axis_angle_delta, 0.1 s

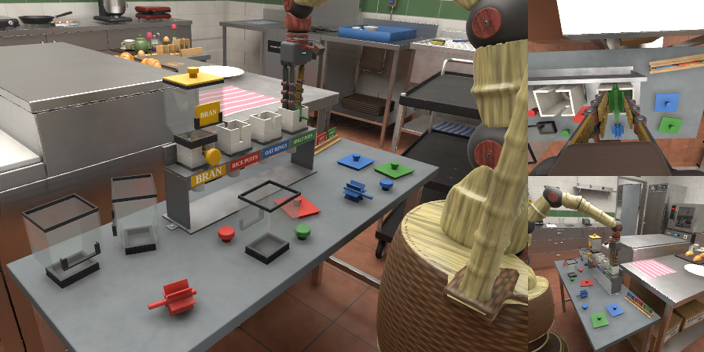R 646 -100 234, -2 1 -100, 6 -100 -1, 30. Base. Camera -149 815 566, 64 -64 -43, -70 -72 3

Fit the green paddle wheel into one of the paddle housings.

position: 0.0 0.0 -0.8; rotation: -0.10 -0.99 0.05 0.1; gripper: 2.5
base: 0.0 0.0 0.0
